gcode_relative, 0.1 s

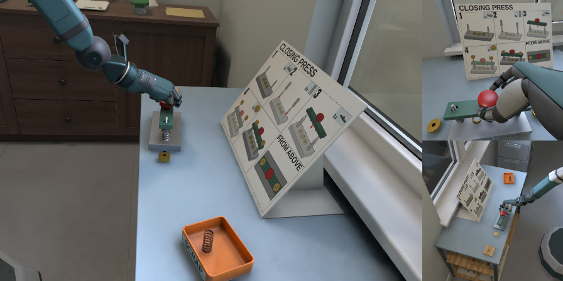R 659 -72 103, 52 41 -75, 62 -79 0, 28, tips 15 17 124, 15 74 126, 6 45 62. Camera 287 -837 502, 49 71 -51, 85 -51 10

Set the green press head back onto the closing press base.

G91 G1 X0.4 Y1.8 Z9.1 A-0.6 B0.2 C0.7 S36.4
M100 (middle) 0.0 0.0 1.5
